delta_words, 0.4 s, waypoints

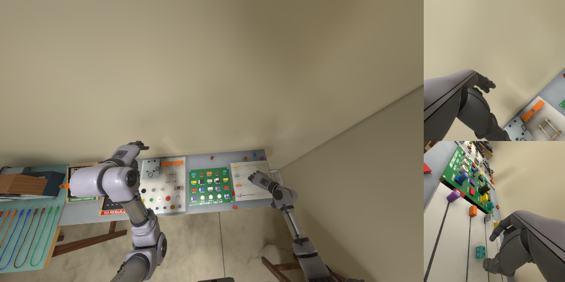R 260 877 166, 2 91 41, -89 -17 42, 20, tips 15 22 125, 23 71 125, 5 43 74, -11 40 66, -27 38 60. L -290 556 178, -7 100 6, -5 5 -100, 96, tips 15 12 123, 26 -105 124, 5 -106 125, -16 -106 122, -40 -102 103. Base. Head -6 64. Camera 930, 0 90 43, 100 0 0

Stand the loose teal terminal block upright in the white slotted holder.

R near 4 tipaway 24 ccw 15 tipright 5t500499500i500500500m500500500r500500500l500500500 L right 0t500500500l500500500 B500500500
